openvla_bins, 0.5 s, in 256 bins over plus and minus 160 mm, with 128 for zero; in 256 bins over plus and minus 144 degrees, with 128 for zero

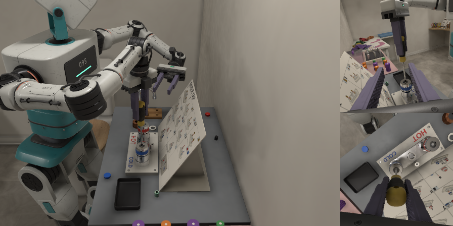R -109 4 1090, -3 84 54, 67 -39 64, 32. L -32 -98 1229, -29 61 -74, -96 -18 23, 52. Base. Camera 840, 3 -85 -53

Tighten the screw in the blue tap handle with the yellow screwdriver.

130 128 129 126 174 157 0 128 128 128 128 128 128 104 128 128 128
